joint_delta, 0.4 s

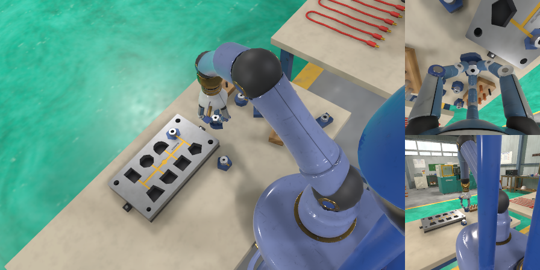R joints -9 34 -26 106 20 44 -26, 504 -86 948, 0 0 -100, 100 -2 0, 18, tips 0 -16 145, 15 9 146, -15 9 145. Torso joints 586. Base. Camera -5 428 1965, 41 -36 -84, -76 -64 -10

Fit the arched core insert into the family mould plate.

R362571454365545587846507t500529480i463480468m535479469 B500500500
